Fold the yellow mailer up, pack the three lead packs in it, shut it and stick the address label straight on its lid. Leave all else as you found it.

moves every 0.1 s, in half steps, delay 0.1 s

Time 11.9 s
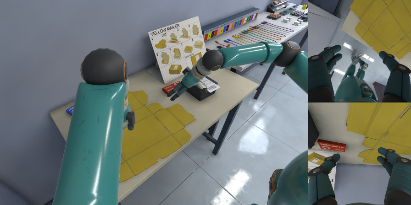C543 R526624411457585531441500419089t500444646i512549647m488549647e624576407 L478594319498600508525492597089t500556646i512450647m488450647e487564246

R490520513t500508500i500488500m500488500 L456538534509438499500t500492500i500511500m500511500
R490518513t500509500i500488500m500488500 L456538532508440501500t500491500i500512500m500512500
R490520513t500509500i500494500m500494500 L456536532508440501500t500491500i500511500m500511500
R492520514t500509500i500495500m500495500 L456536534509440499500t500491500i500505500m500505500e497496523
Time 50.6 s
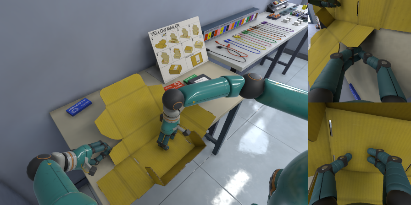C543 R515650360499600499439499421036t500473645i512526646m488526646e587594381 L456646345555558561462582457000t500505645i512497646m488497646e479587268

L556500458503502499500
L558492470501504498500
L561490484500508500500
L563492500500512500500
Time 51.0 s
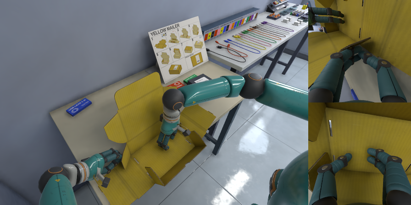C543 R515650360499600499439499421036t500473645i512526646m488526646e587594381 L469645337556556561462583459000t500506645i512497646m488497646e480582252

L562496517500512500500
L558502533500510500500
L550508547500506500500
L533516557
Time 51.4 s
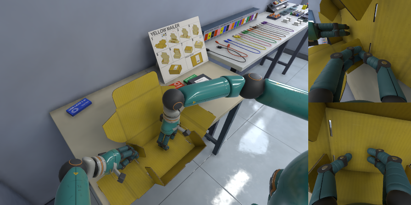C543 R515650360499600499439499421036t500473645i512526646m488526646e587594381 L483644341561556556458583462000t500506645i512497646m488498646e481580250

L517520559e492504555
L506514537
hold
hold
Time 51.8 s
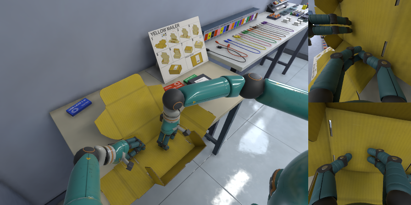C543 R515650360499600499439499421037t500473645i512526646m488526647e587594381 L487647351561556556458583462000t500506645i512497646m488497646e480581259

Ri500506503
L497502501
hold
hold
hold
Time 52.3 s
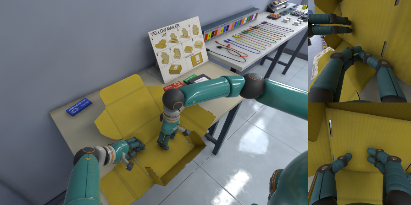C543 R515650360499600499439499421037t500473645i512526647m488526647e587594381 L487647351561556556458583462000t500506645i512497646m488497646e480581259

Ri500507502
L497502501
Rm500504501 L497504503
hold
Li500501499m500503499
hold
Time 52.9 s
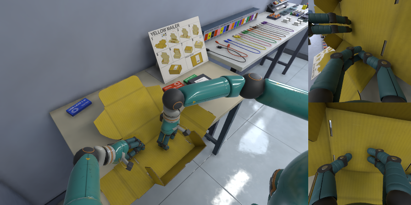C543 R515650360499600499439499421037t500473645i512526647m488526647e587594381 L486647351561556556458583462000t500506645i512497646m488497646e480581259

Ri500507501
hold
L508498480
L525492441
L519486417m500501499
Rm500503501 L496482412501496498500
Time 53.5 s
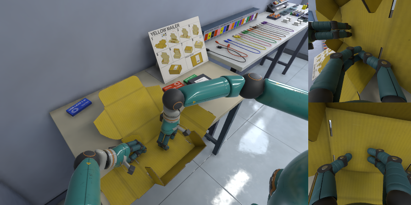C543 R515650360499600499439499421037t500473645i512526646m488527646e587594381 L489646345561556556458583462000t500506645i512497646m488498646e481580252

L471482419505498504500
L456486430515508517500
L458492446524520530500
L473500465531532539500
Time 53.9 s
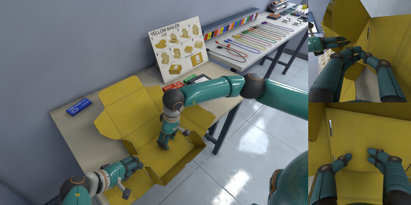C543 R515650360499600499439499421037t500473645i512526646m488527646e587594381 L485643327558556559453582467000t500506645i512497646m488497646e486579235

Ri500507502 L485504479536538543500
Rt500501500 L491506485536540543500
L495506487535542545500
L496506488537542546500
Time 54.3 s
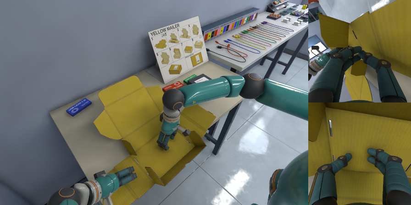C543 R515650360499600499439499421037t500473645i512526646m488527646e587594381 L480643321555559559425566504000t500506645i512497646m488497646e487579231

L496508488537542546500
Rm500502502 L496508488535540545500
L496506490535540545500
L496508488537542546500
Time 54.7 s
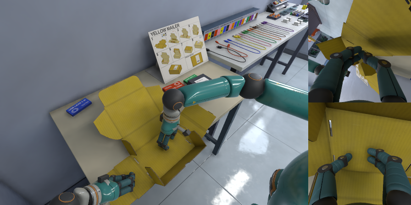C543 R515650360499600499439499421036t500473645i512526646m488527646e587594381 L480644318552561559415531543000t500506645i512497646m488497646e489579229

L497508492528532536500
Rt500499500i500506502 L497504497515516517500
hold
hold
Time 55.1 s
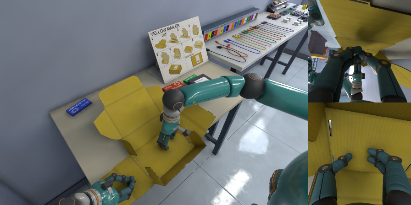C543 R515650360499600499439499421036t500473645i512526647m488526647e587594381 L479645317550562561423500564000t500506645i512497646m488497646e490579227

hold
Lt500504502i500496502m500496502
Ri500506502 Lt500523507i500475507m500475507
Lt500565501i500435502m500438503
Rm500503501 Lt500578488i500415486m500414485
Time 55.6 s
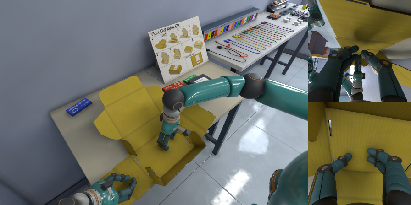C543 R515650360499600499439499421037t500473645i512526647m488526647e587594381 L479645317550562561423500564020t500520650i512482651m488483651e490579227

Lt500563480i500436482m500429478
Lt500537480i500464483m500460480
Lt500520485i500483488m500482487
Li500489491m500492493
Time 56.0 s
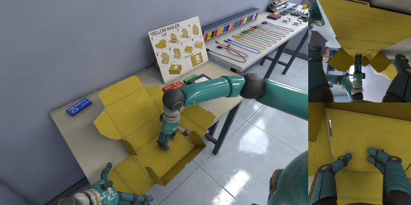C543 R515650360499600499439499421037t500473645i512526647m488526647e587594381 L479645317550562561423500564126t500595632i512407636m488404634e490579227

Lt500502497i500493494
Lt500501498
L513512510497496497500
L540530529494488493500
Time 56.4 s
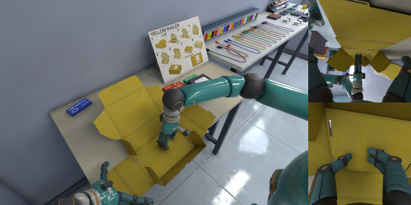C543 R515650360499600499439499421037t500473645i512526647m488526647e587594381 L480645317550562561423500564126t500601626i512398629m488398629e490579227

L552534541494486493500
L545522538497492497500
L535510536
Ri500505502 L522504535
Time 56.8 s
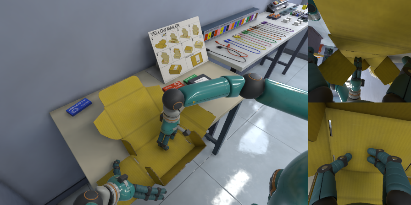C543 R515650360499600499439499421037t500473645i512526647m488526647e587594381 L489651324548562562419505558126t500602626i512398629m488398629e488579229

L505502535
L485500537
L481500535500506500500
L496502531500516500500
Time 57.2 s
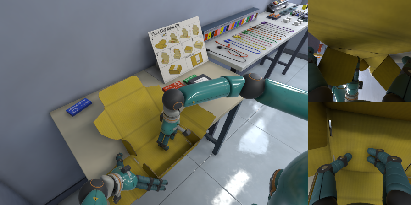C543 R515650360499600499439499421036t500473645i512526647m488526647e587594381 L490651332549561562419505559126t500602626i512398629m488398629e486580234

L510498524500522500500
L515492517503524503500
L512490512503518503500
Rm500504501 L508492508
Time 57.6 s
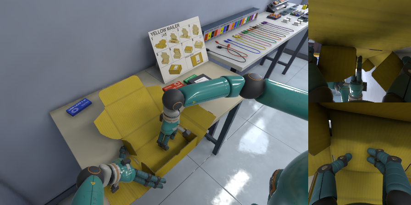C543 R515650360499600499439499421036t500473645i512526647m488525647e587594381 L491650335558561554430503571126t500602625i512398629m488398629e483581242

Ri500506502 L505496504
hold
Rm500505501
L503496503503502499500i500509505
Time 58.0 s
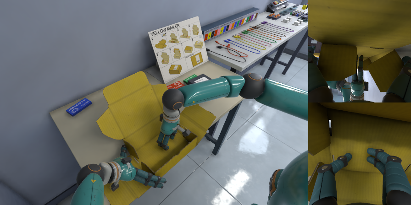C543 R515650360499600499439499421036t500473645i512526647m488525647e587594381 L492650336559561553431503572126t500602625i512398629m488398629e482581243

L503490503507504494500i500513508
Ri500506502 L503484503510504491500i500513508
Ri500506502m500505501 L502484501510504491500i500512508
L500484500510506491500i500513508
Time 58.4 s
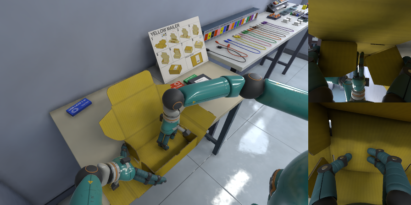C543 R515650360499600499439499421036t500473645i512526647m488526647e587594381 L493647336563555555433502574126t500602625i512411637m488398629e482582243

L499484502512506492500t500493506i500504502m500505505
L501484503513506490500t500484511i500509504m500512509
L501484503511506489500t500477514i500515506m500517512
L503488503509504493500t500482510i500516506m500514509
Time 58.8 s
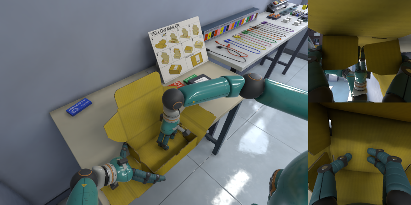C543 R515650360499600499439499421036t500473645i512526646m488526646e587594381 L493644336568546557435501576126t500594632i512417641m488405635e482583243

Ri500507502 L503494503t500485508i500518507m500515507
Lt500483508i500523508m500519506
Lt500479510i500527509m500521507
Rm500506501 L504496506500502500500i500528509m500516506
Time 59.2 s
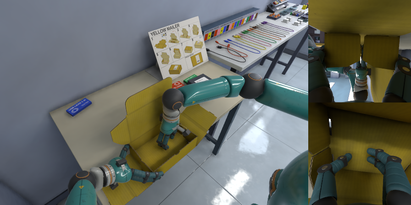C543 R515650360499600499439499421036t500473645i512525646m488526646e587594381 L492643336570543558436500577126t500585637i512423643m488420642e482584244

Ri500508502 L504498506m500512505
R502494496 Le500494506
R501456498 Lt500479509
R507418503498504504500i500504501m500500501
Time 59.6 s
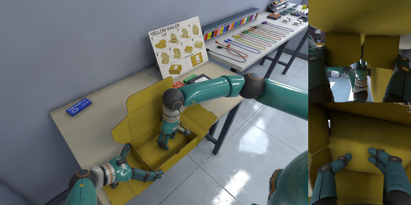C543 R515649360500600499439500421041t500472645i512530648m488530647e587594381 L493642336570542557437500578126t500586637i512423644m488422642e482583244

R523402507491512511500i500496499m500496499
R536404517484516517500i500494498 Lt500480509i500528508m500513505
R543410531479518524500m500497499 L500500500
R551430549476518531500
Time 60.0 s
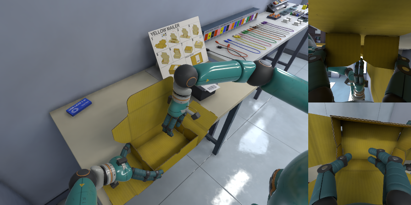C543 R519630362492599494434490426039t500472645i512529647m488528647e594585388 L493642336570543557437500577126t500586637i512423644m488422642e482583245

R560456570476518538500i500499500
R563476583477518540500 Lt500481509i500529508m500513505
R563488587477518540500
R538494585482516534500
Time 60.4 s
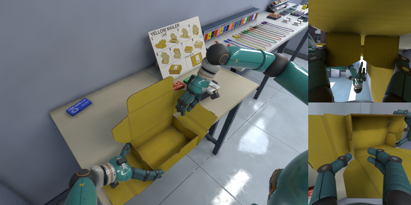C543 R532618378460589479432456442037t500472645i512526646m488527646e620588408 L493642336570543557437500577126t500587637i512424645m488423643e482583244

R497500581489510521500 Lt500481508m500513505
R463506573494504508500 Lt500485507i500521506m500510504
R448510567 Lt500487506i500519506m500508503
R473504539m500499500 Lt500487507i500522506
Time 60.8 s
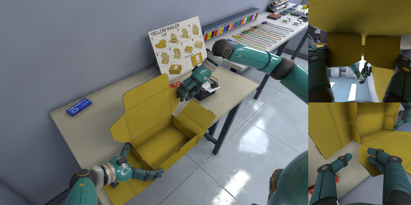C543 R530618395446581475436442450037t500472645i512526647m488527647e633595413 L493642336570543557436501577126t500589636i512426646m488425644e482583244

R528494490 Lt500483509i500523506m500508503
R573490470499498502500m500498500 Lt500480510i500524506m500510504
R591494484493494501500
R597500506487490501500m500499500 Lt500482509
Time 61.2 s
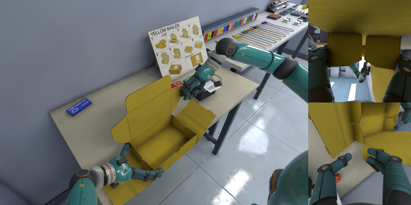C543 R538617394446580474437441450037t500472645i512526647m488526646e637596414 L493642336570542558436500577126t500590635i512427646m488426644e482583244

R598502519485488500500 Lt500483508i500523506
R595510522483488504500m500501500
R589522520482488508500
R576548514480490511500 Lt500481509m500511504
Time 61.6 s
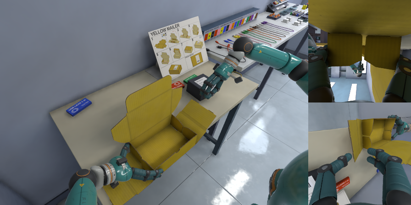C543 R559619398447575461442434452037t500472645i512526647m488526646e657599415 L493642336570542557437500577126t500590635i512427646m488425644e482583244

R551574502480494516500
R531592493482498518500 Li500524506m500512504
R522598490481498520500
R514576493487500516500
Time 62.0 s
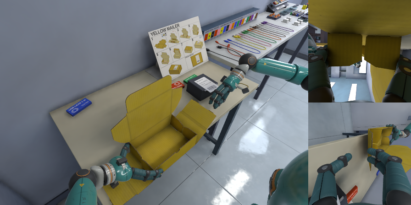C543 R569635398440562449453421460037t500472645i512526647m488526646e675610412 L493642336570542557437500577126t500589635i512427646m488426644e482583245

R506538496
R501508498499500502500
hold
hold
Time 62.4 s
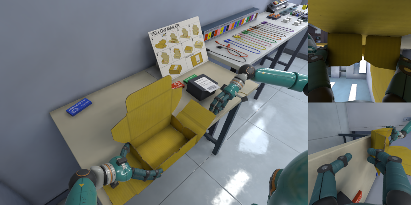C543 R570642397436556447458417464037t500472645i512526647m488526646e679617409 L493642336570542557437500577126t500589635i512427646m488426644e482583245

R469504485500498500500
R440504467 Lm500513504
R430490454498498499500
R438474446497498501500
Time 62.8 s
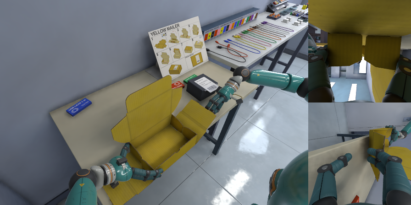C543 R562642392437556446458417464037t500472645i512526647m488526646e673619410 L493642336570542557437500577126t500589635i512427646m488426644e482583245

R441466443498500504500
R445468445498502504500
R451472451
R458478461
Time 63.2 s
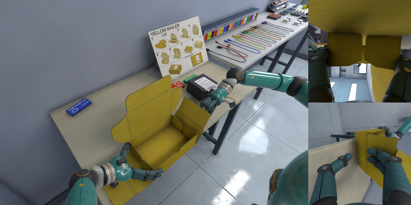C543 R549636380436554445460416465037t500472645i512526647m488526646e661619412 L493642336570542557437500577126t500589635i512427646m488427644e482583245

R462482467
R462484467
R463492465503500497500
R463498465509500489500
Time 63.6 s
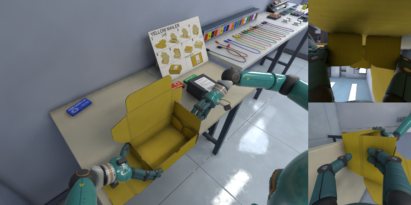C543 R541632372436554445459416465036t500472645i512525646m488525646e652617413 L493642336570542557437500577126t500590635i512427646m488427644e482583245

R472504469521500476500m500502501 Lt500482509m500514505
R481510473532500466500i500504502m500504502
R489514480537500459500i500504501
R492516484535500456500m500504502
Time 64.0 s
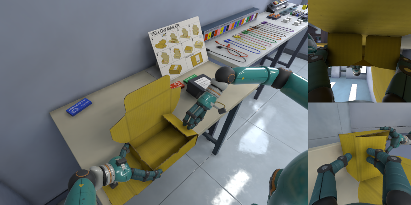C543 R536633367448573456445432452035t500472645i512525646m488525646e638608413 L493643336570542557437500578126t500590635i512427646m488426644e482583245

R494518484537500457500i500503501
R495520485538500455500i500500501
R496524490538500455500i500499500
R497532492536500454500
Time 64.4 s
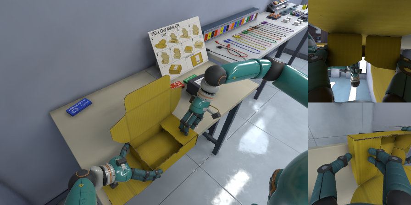C543 R535636364475594479429467438038t500472645i512528647m488528647e619593408 L493643336570542557437500578126t500590635i512427646m488426644e482583245

R499536497531500463500i500498499 Lt500483509i500523506m500516505
R501542498525500471500i500497499m500499499
R502546501519500480500m500498499 Lt500481510
R501542503512500488500
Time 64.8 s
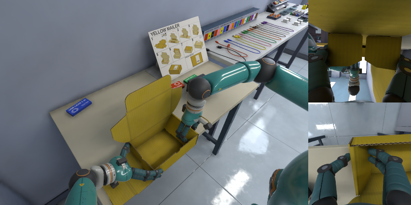C543 R534643363499600499425498434038t500472645i512527646m488528647e603588397 L493642336571542557437500578126t500591634i512427646m488427644e482583245

R503530503m500498500
hold
Rm500498500
Ri500498501 Lt500483509i500522506m500514505
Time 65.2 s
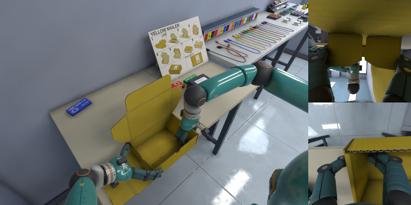C543 R535648363502600502424503435037t500472645i512526646m488527647e600590395 L493642336570542557437500578126t500591634i512427646m488427644e482583245

Rt500504500i500500501 Lt500487507i500516505m500510504
R502502501t500505500i500501500m500499500 Lt500496503i500505502m500503502
R503504503 Lt500501499i500499500m500500501
Rt500505500 Lt500502498i500499500m500499500
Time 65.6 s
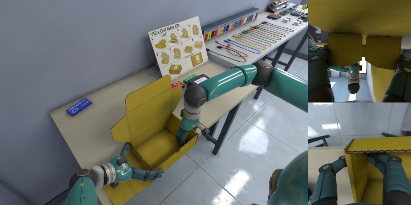C543 R535648364502600502424503435034t500476645i512527647m488527647e600590395 L493642336570542557437500578126t500592634i512426646m488424644e482583245

R505502504t500505500 L494498498t500503497i500498499m500499500
R505500504t500502500 L479498489500498500500t500503497i500497498m500497500
R505498504497500503500t500508497i500492499m500491498 L465494479500494500500t500508494i500481488m500484490
R505498504495500507500t500517493i500485496m500483495 L474482468497490497500t500506495m500482488
